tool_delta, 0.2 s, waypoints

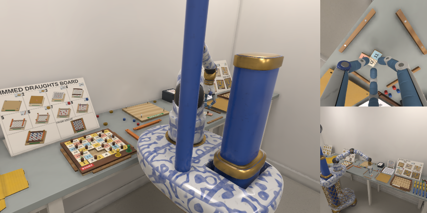R 321 472 1254, 0 100 -1, -83 1 56, 24, tips 0 -20 147, 17 10 146, -17 10 146. Base. Camera 542, 1 36 93, 100 -3 0

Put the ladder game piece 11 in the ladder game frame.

R473487505499500501499t500500499i500499500m500500500 B500500500
